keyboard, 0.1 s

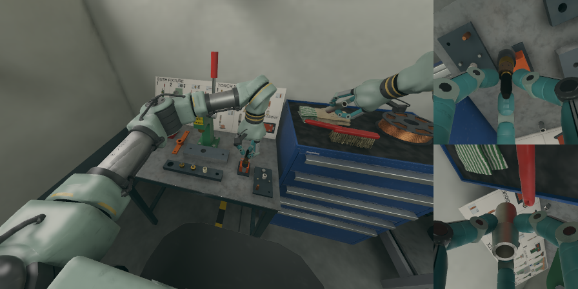R 452 259 492, -7 71 70, -84 33 -42, 20, tips 0 -18 145, 15 9 145, -16 10 145. L 120 404 399, 0 100 -1, -99 1 15, 17, tips 0 17 147, 14 -8 147, -14 -8 146. Base. Head 14 42. Camera 590, 0 67 74, 100 0 0

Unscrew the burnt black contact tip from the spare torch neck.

R> x15 L> e12
